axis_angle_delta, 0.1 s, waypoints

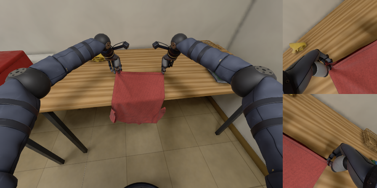R 730 -136 102, -17 10 -98, 98 0 -17, 0, tips 13 45 122, 17 53 124, 6 45 63, -10 43 56, -22 41 51. L 729 139 102, -17 -11 -98, -99 0 17, 0, tips 15 -52 119, 24 -57 125, 3 -58 125, -13 -52 122, -28 -54 110. Base. Head 0 45. Camera 132 0 507, 71 0 -71, 0 -100 0

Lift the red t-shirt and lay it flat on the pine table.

right position: 0.0 0.0 0.1; rotation: 0.40 -0.51 0.76 0.6; thumb: 0.8 3.1 -1.8; index: 0.7 -3.4 -2.2; middle: 0.0 0.0 0.0; ring: 0.0 0.0 0.0; little: 0.1 -0.1 0.1
left position: 0.1 0.1 0.0; thumb: 0.5 -2.3 -1.5; index: -0.4 2.1 -1.0; middle: 0.1 1.2 -0.6; ring: 0.0 -0.1 0.0; little: 0.0 0.0 0.0
base: -0.1 0.0 0.0
head: 0.0 -0.2
